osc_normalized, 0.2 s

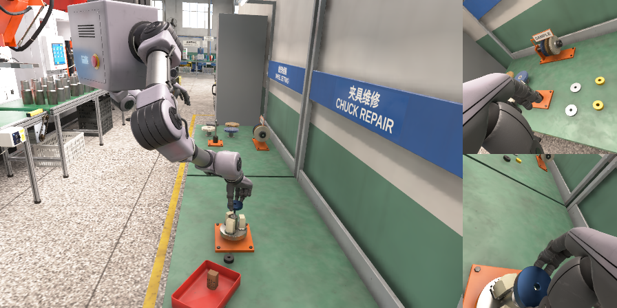R 223 -384 152, 0 0 -100, 95 33 0, 50, tips 14 15 124, 23 80 125, 5 80 125, -12 43 56, -28 40 51. L 592 425 351, 0 0 -100, -100 0 0, 96, tips 15 12 123, 26 -105 124, 5 -106 125, -16 -106 122, -40 -102 103. Base. Camera -493 -1020 685, 69 64 -34, 69 -72 4

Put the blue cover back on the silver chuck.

[-0.006, -0.002, -0.062, 0.000, 0.000, 0.000, 0.25, 0.000, 0.000, 0.000, 0.000, 0.000, 0.000, 0.000, 0.000, 0.000, 0.000, 0.000, 0.000, 0.000, 0.000, 0.000, 0.000, 0.000, 0.000, 0.000, 0.000, 0.000, -1.00, 0.000, 0.000, 0.000, 0.000, 0.000, 0.000, 0.000, 0.000, 0.000, 0.000, 0.000, 0.000, 0.000, 0.000, 0.000, 0.000, 0.000, 0.000]
